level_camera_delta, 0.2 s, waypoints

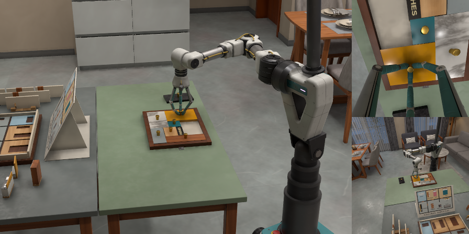R 15 1094 2294, -1 100 2, -87 -2 49, 9, tips 0 -11 199, 10 6 199, -10 5 199. Base. Camera 1121, 0 44 90, 100 1 0

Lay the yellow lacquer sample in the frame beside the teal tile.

R500501500500500500491t500508497i489493495m512493495 B500500500
